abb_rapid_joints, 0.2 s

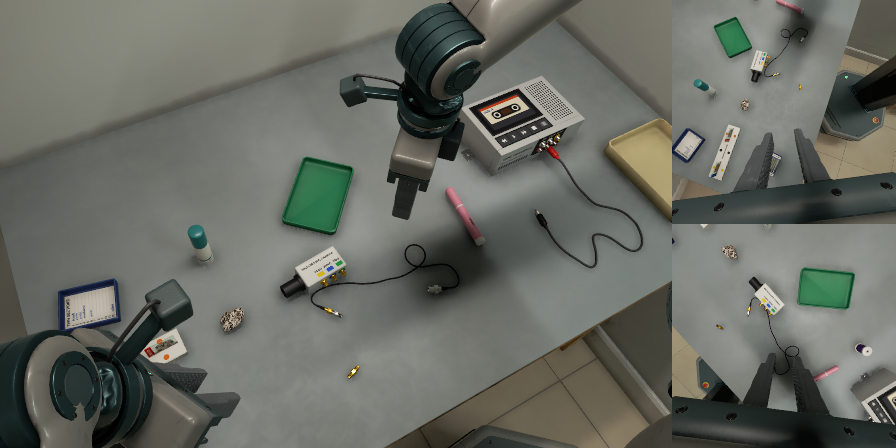R joints -14 134 17 126 125 -66 45, 434 -362 987, -1 -1 -100, -8 -100 1, 28. L joints 111 15 -93 79 -54 85 -46, 596 -44 1033, -18 -30 -94, -93 36 6, 34. Torso joints 567. Camera 459 63 1596, 8 -51 -86, -98 -22 3
T_ROB_R: MoveAbsJ [-14.2,134.1,17.2,125.7,125.3,-66.1,45.0], vmax, fine, tool0;
T_ROB_R: g_MoveTo 27.6;
T_ROB_L: MoveAbsJ [110.6,15.3,-92.6,79.2,-54.5,85.0,-45.7], vmax, fine, tool0;
T_ROB_L: g_MoveTo 34.2;
Set_torso [567.1];

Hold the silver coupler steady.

T_ROB_R: MoveAbsJ [-23.1,135.9,24.1,126.0,122.6,-61.8,53.1], vmax, fine, tool0;
T_ROB_L: MoveAbsJ [110.3,16.1,-94.4,80.0,-49.4,80.0,-26.9], vmax, fine, tool0;
Set_torso [567.9];
